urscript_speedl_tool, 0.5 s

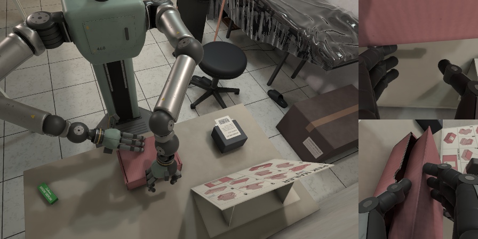R -104 790 434, 90 42 8, 41 -77 -49, 21, tips 0 -19 143, 23 15 145, 0 20 146, -23 25 146. L -3 830 290, -4 98 -19, 98 7 18, 59, tips 0 39 145, 23 -38 147, 0 -38 147, -23 -37 146. Base. Camera 898, 6 81 58, 100 -7 0

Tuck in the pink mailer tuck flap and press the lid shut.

speedl(in_tool([0.000, 0.000, 0.000, 0.00, 0.00, 0.00]), a=5) # right
rq_move(212) # right
set_thumb([0.000, -0.013, 0.005]) # right
set_index([0.000, 0.005, 0.002]) # right
set_middle([0.000, 0.009, 0.002]) # right
set_ring([0.000, 0.007, 0.002]) # right
speedl(in_tool([0.020, 0.012, -0.120, -0.07, 0.12, -0.16]), a=5) # left
rq_move(171) # left
set_thumb([0.000, -0.021, 0.000]) # left
set_index([0.000, 0.022, -0.001]) # left
set_middle([0.000, 0.021, 0.000]) # left
set_ring([0.000, 0.020, 0.000]) # left
set_base([0.000, 0.000, 0.000])
